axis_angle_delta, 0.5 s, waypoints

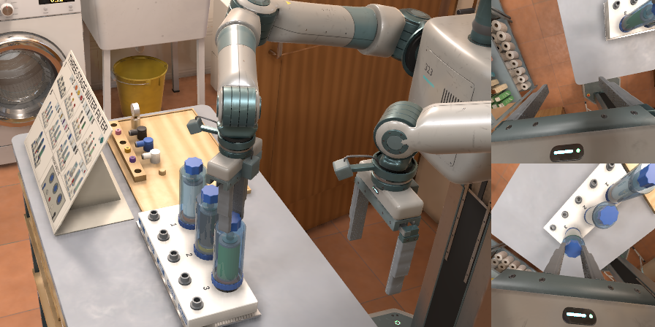R 628 86 217, 0 0 -100, -76 -65 0, 38. L 467 354 306, 0 0 -100, 0 -100 0, 128. Base. Camera 1021 1113 1110, -31 -76 -57, -94 34 6

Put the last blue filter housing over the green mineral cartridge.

right position: 0.1 -0.2 -0.3; rotation: 0.01 0.00 -1.00 70.9; gripper: 2.9
left position: 0.0 -0.1 0.0; rotation: 0.77 -0.64 0.02 0.1
base: 0.0 0.0 0.0
